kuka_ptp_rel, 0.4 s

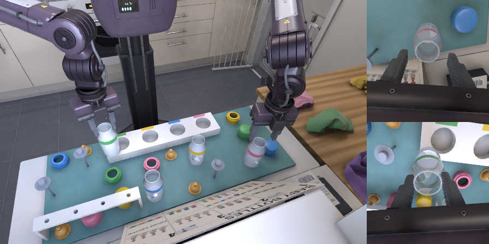R joints 110 46 -116 114 -74 7 145, 436 -193 180, 1 -1 -100, -21 98 -1, 40. L joints 104 29 -126 69 -67 22 113, 597 253 157, 0 0 -100, 30 95 0, 60. Torso joints 774. Base. Camera 905 -138 670, -63 26 -73, 35 94 3

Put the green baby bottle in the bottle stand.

R: PTP_REL {A1 -1.59, A2 -2.28, A3 1.48, A4 5.70, A5 0.11, A6 -2.15, A7 5.14}
R: GRIP(0.4)
L: PTP_REL {A1 -0.01, A2 -0.10, A3 -0.03, A4 -0.11, A5 -0.01, A6 0.06, A7 0.00}
